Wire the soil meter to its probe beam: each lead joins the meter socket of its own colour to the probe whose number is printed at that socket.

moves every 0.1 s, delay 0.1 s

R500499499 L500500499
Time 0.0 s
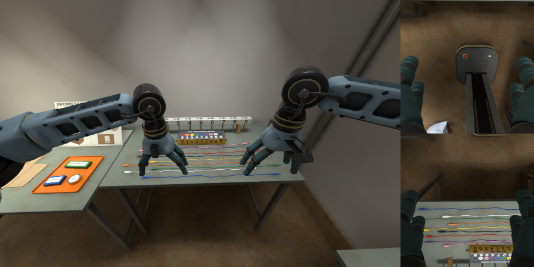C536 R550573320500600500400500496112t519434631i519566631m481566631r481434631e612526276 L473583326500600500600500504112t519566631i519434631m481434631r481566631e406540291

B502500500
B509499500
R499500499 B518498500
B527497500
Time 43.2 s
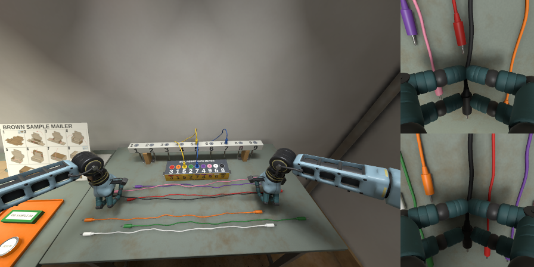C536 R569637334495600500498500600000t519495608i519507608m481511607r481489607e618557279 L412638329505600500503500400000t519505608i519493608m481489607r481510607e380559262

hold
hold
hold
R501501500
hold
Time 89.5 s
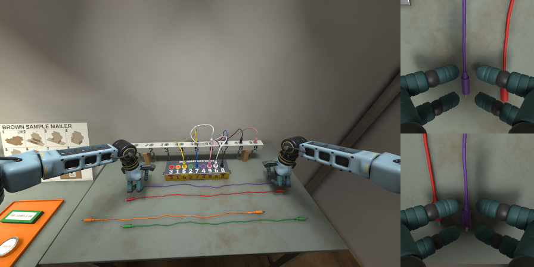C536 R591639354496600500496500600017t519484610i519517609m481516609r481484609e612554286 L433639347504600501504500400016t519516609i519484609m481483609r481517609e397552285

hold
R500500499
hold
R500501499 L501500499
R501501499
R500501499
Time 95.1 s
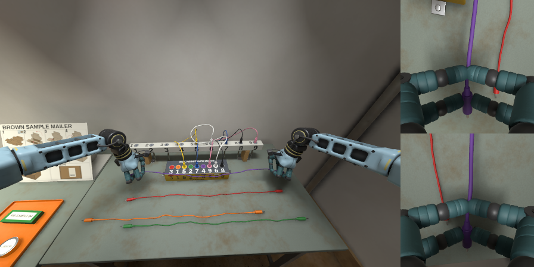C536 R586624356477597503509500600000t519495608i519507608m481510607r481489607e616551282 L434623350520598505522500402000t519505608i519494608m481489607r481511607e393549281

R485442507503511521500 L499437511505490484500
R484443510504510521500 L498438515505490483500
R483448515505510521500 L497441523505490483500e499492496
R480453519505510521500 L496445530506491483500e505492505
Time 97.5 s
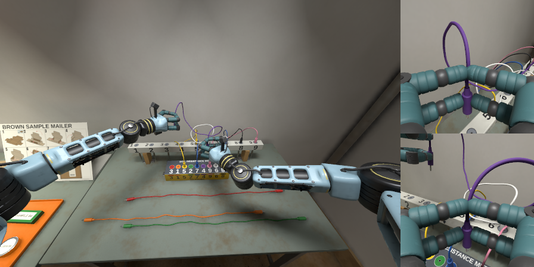C536 R506596369454501589589500546000t519495608i519507608m481510607r481489607e598567297 L476579393563510577578502437000t519505608i519494608m481489607r481511607e399564287

R494552498504524501500 L506550497507481496500
R498546505502525500500 L505545502506481497500
R500535511499525500500 L504534506504480498500
R502524514498523500500 L504524507503481499500
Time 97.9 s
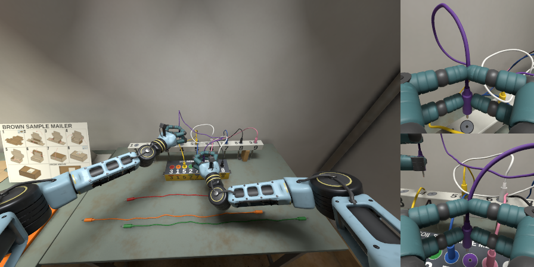C536 R504611369477498597597499523000t519495608i519507608m481510607r481489607e587577300 L477593393547502588588502453000t519505608i519494608m481489607r481511607e403574287

R502513511498516500500 L502512505502486500500
R502505506499509500500
L500500500
hold
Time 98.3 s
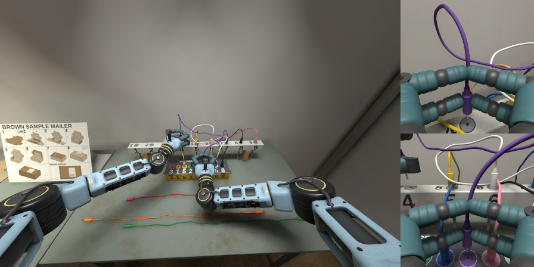C536 R505616373495500600600500505000t519495608i519507608m481510607r481489607e575584301 L478598395533500594594503467000t519505608i519494608m481489607r481511607e408578289

hold
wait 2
R501498501
hold
hold
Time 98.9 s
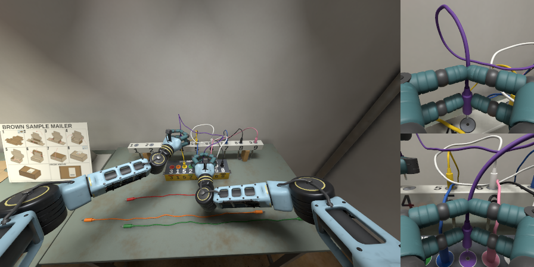C536 R505615373495500600600500505000t519495608i519507608m481510607r481489607e575584301 L478598395533500594594503467000t519505608i519494608m481489607r481511607e408578289

hold
R501499499
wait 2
R500503498 L501503499
R500507498500500499500 L501507499
R500511497 L501510499
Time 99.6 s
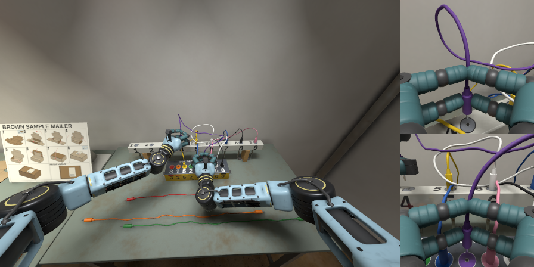C536 R505615373495500600600500505000t519495608i519507608m481510607r481489607e576584301 L478598395533500594594503467000t519505608i519494608m481489607r481511607e408579289

R501511498 L500510499
R501510498501500500500 L500509499
R501509499 L500508499
L500505499
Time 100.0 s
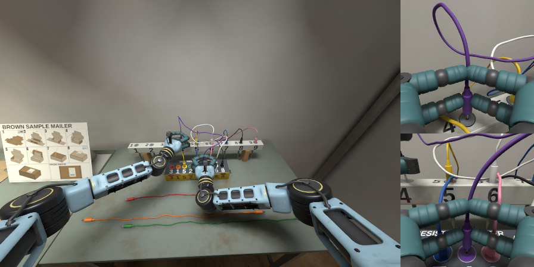C536 R505619373495500600600499505000t519495608i519507608m481510607r481489607e574585301 L478602395533500594594503467000t519505608i519494608m481489607r481511607e410581289

hold
hold
hold
R500504500t500510492i500484486m500485488r500515488 L501504500t500490491i500516486m500515488r500485488
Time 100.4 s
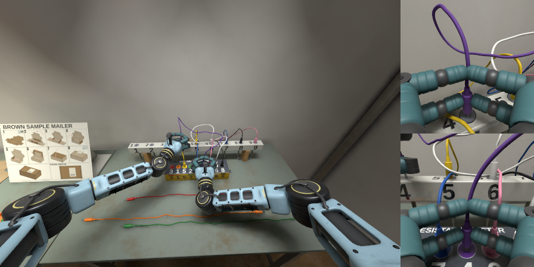C536 R505620373495499600600499505000t519495608i519507608m481510607r481489607e574586301 L478603396533500594594503467000t519505608i519494608m481489607r481511607e410581289

R500507500t500511491i500483485m500485487r500516487 L501507500t500489491e503501501
R501510500 L500510500i500516485m500515487e504502501
R501512501m500485487 L500512501
R501513502 L500513501r500485488
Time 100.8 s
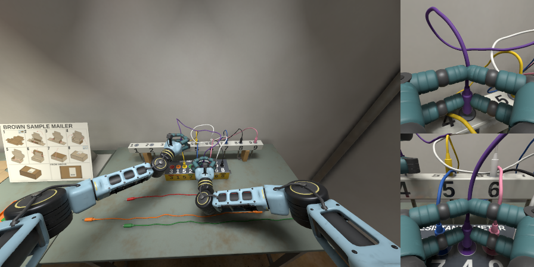C536 R505622374495499600600499505000t519496608i519507608m481510607r481489607e573587301 L478605396533500594594503467000t519505608i519494608m481490607r481511607e411582290

R501514502 L501515501499500500500
R501512502
R501510502
L500510501
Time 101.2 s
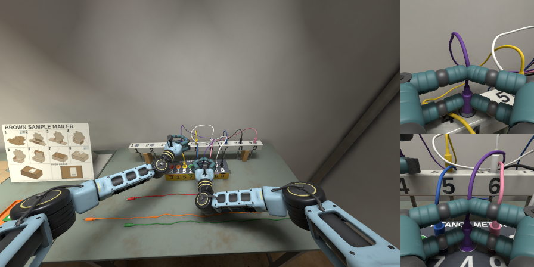C536 R505624375495498600600499505000t519496608i519507608m481510607r481489607e572588302 L477606398533500594594502467000t519505608i519494608m481490607r481510607e412583292

hold
hold
hold
hold
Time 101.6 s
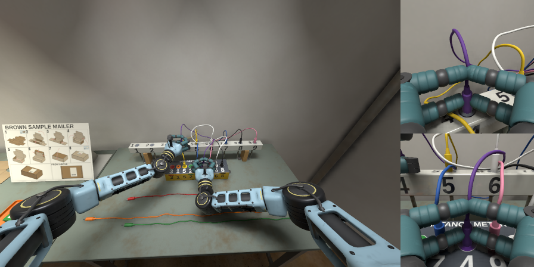C536 R505624375495499600600499505000t519496608i519507608m481510607r481490607e572588302 L477606398533500594594502467000t519505608i519494608m481490607r481510607e412583292

hold
hold
hold
hold
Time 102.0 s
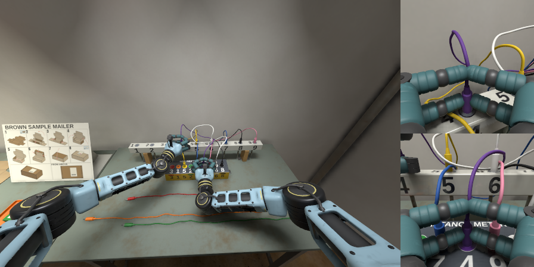C536 R505624375495499600600499505000t519496608i519507608m481510607r481490607e572588302 L477606398533500594594502467000t519505608i519494608m481490607r481510607e412583292

hold
R501504500t500508493i500485487m500486489r500514489 L500505500t500491492i500514487m500514489r500486489
R501500499t500501497i500494494m500493495r500507495 L501500499t500499496i500505494m500507495r500493495
R501499498t500492500i500505499m500503500r500498500 L500499498t500508500i500494500m500498500r500502500
R501499497t500489501i500509501m500506501r500495501 L500499497t500511502i500490502m500495502r500505502
R501498495t500488503i500511502m500506502r500494502 L499498495t500511502i500489502m500494502r500506502
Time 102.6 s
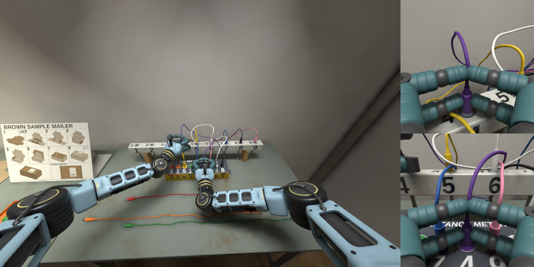C536 R505623373495500600600499505000t519492607i519508607m481512608r481488608e573588300 L478606396533501594594502467001t519509607i519492607m481488607r481512608e411582290

R501497492501499500500t500493502i500507502m500505502 L499497492501501500500t500506501i500492502r500505502
R500497485501492500500t500498501i500503501r500498501 L497496485499506500500t500502500i500497501m500498501
R500495478500485500500m500501501 L495495478496512501500t500499500
R500488473499479500500 L492490472494517502500r500499500
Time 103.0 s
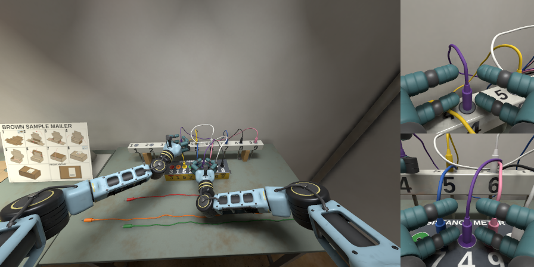C536 R505623370491499600600499509017t519483609i519516609m481517609r481483609e578586299 L477605392536502593593502464017t519517609i519483609m481483609r481517609e406580286

R501479471498477499500m500499500 L491484469493519503500
R500467475497476499500 L491477470493519504500
R500457481496476499500 L493472473493519505500
R502452486495476498500e543452491 L494469476493519506500
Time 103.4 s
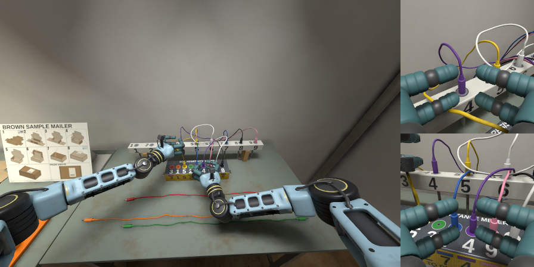C536 R505615361465503594594499535017t519484609i519516609m481516610r481483609e593576298 L474600383554511583584501445016t519516609i519484609m481483609r481516609e395572280

R506451489494476497500e542452485 L493469478492518506500
R516456491494477496500e546455475 L489473477492518507500
R527463491493477495500e548462464 L485480474492517508500
R538474491492478494500 L482488472492517509500
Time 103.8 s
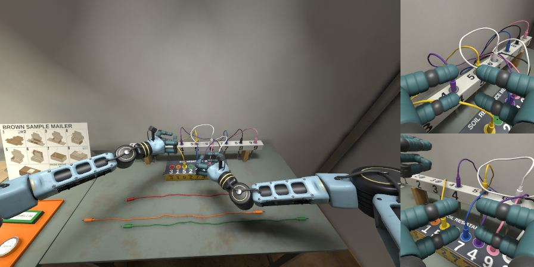C536 R506602358444509582583499556017t519484609i519516609m481516610r481483609e604564294 L472592376568520571572501431016t519516609i519484609m481484609r481516609e390565277

R544483491491479493500 L480495472492517510500
R548492492491480491500 L479501473491516511500
R550497493490481489500 L478505474491515512500
R551502494490482487500 L478508475491514513500
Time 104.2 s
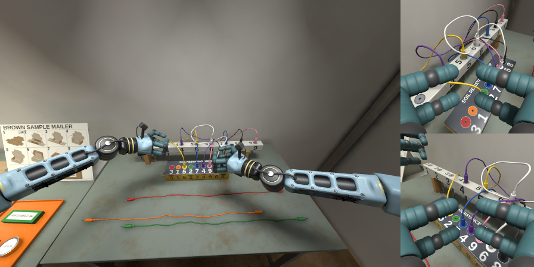C536 R519596355427521565567499575017t519484609i519516609m481516610r481483609e618557279 L466591367576534555558501418016t519516609i519484609m481484609r481516609e385562271

R551504494489483485500 L478510475492514513500
R550507494489485484500 L478512476493513514500
R550508494490486483500 L478513477493512515500
R550510494490488481500 L478515477493511516500
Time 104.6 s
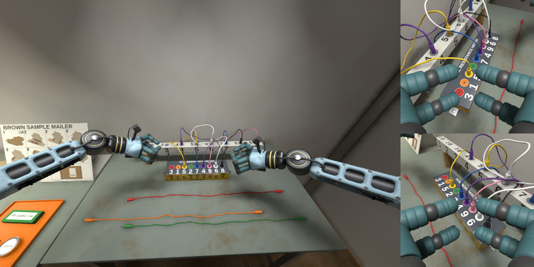C536 R535597353421540546550499586016t519484609i519516609m481516610r481483609e624557268 L459594358577550538544501410016t519516609i519484609m481484609r481516609e383559268

R550511494490489480500 L478516477493511517500e498490499
R550513494490490479500 L478517477493510518500
R549515494491491479500e498494503 L477518478494509518500
R548516494492492479500e497492504 L477520478494508518500
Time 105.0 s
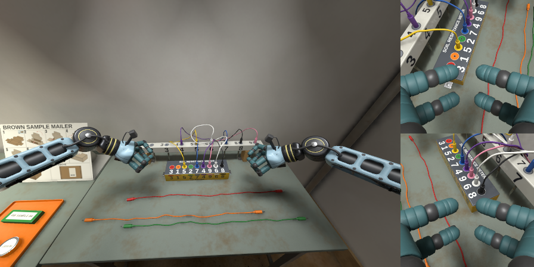C536 R552602350427562530538499593016t519484609i519516609m481516610r481483609e625555266 L451600350570567525532501405016t519516609i519484609m481484609r481516609e382556266

R548519494492492478500 L477523478494508519500
R547523494493492478500 L477526478495507519500
R545527494493492477500 L478530479495506519500
R541533493494492477500 L479535481496506519500
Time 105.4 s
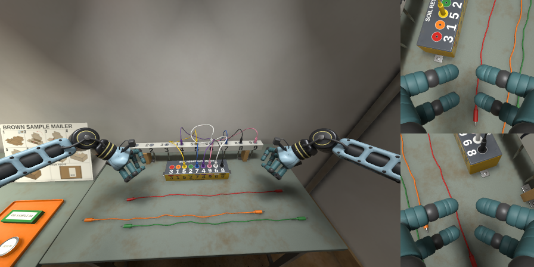C536 R569608348442580518529499596016t519484609i519516609m481516610r481483609e625553267 L443608342556582514523500403016t519516609i519484609m481484609r481516609e381554265

R536538493494492477500 L480540484496506520500
R528543493495491478500 L483544487497506520500
R521546494496489478500 L485547490497505520500
R515545494497488478500 L488544493497505519500
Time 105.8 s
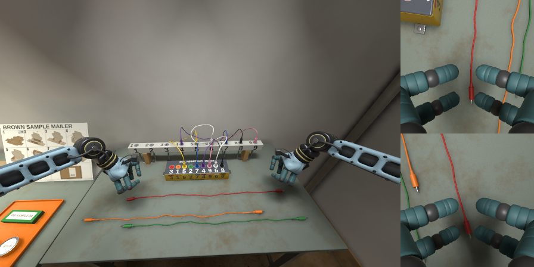C536 R582621346463593507519500598016t519484609i519516609m481516610r481483609e623553270 L436621337537593506517500401016t519516609i519484609m481484609r481516609e382555266

R511540494498487479500e488501521 L490540494498505519500e511501520
R508532494499485481500 L492532495498506519500e513500521
R506524495500485483500 L494524496499506519500
R503514496500489489500 L496514497499504514500
